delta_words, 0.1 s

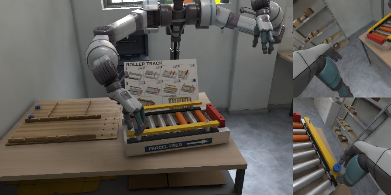R -74 521 847, 4 100 -1, 69 -4 -72, 35, tips 21 30 154, 34 85 154, 8 86 155. L 601 332 1311, 0 100 0, -4 0 100, 119, tips 21 14 152, 30 -130 154, 6 -130 154. Base. Camera 1512, -2 42 91, 100 5 0

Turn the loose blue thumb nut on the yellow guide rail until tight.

R right 19 down 1 near 4 tipaway 0 open 1t500500500i500500501m500500500 L right 0t500500500i500500500 B500500500
